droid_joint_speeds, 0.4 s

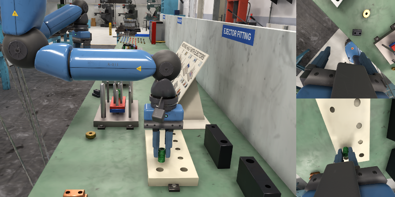R joints 36 -11 101 0 -90 -90, 307 -385 53, 0 -1 -100, 80 -60 0, 19. L joints 20 2 111 0 -113 -20, 417 335 182, 0 0 -100, 0 -100 0, 94. Torso joints 832. Base. Camera -106 -860 398, 58 76 -31, 80 -60 2

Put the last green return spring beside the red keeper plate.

[0.00, -0.01, 0.09, 0.00, -0.08, 0.00, 1.00, 0.00, 0.00, 0.00, 0.00, 0.00, 0.00, 0.00, 0.000, 0.000, 0.000, 0.000]
